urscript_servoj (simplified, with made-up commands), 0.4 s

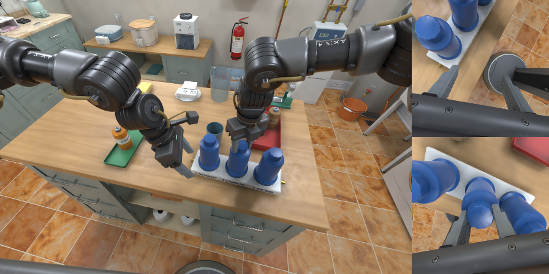R joints 107 10 -110 102 -71 13 155, 497 -79 176, 0 0 -100, 44 -90 0, 40. L joints 103 31 -100 132 -56 -2 109, 408 79 201, 5 -42 -91, -99 -13 0, 74. Torso joints 842. Base. Head 5 49. Camera 128 6 635, 65 6 -75, 9 -100 0
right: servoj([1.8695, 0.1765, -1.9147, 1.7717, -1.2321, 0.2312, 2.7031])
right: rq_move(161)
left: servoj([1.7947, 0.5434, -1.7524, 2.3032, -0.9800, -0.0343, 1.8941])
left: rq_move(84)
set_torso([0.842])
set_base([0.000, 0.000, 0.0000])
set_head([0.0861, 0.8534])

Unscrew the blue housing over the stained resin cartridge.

right: servoj([1.8673, 0.1738, -1.9127, 1.7678, -1.2342, 0.2310, 2.7174])
right: rq_move(133)
left: servoj([1.7945, 0.5449, -1.7525, 2.3031, -0.9797, -0.0339, 1.8924])
set_base([0.000, 0.000, 0.0002])
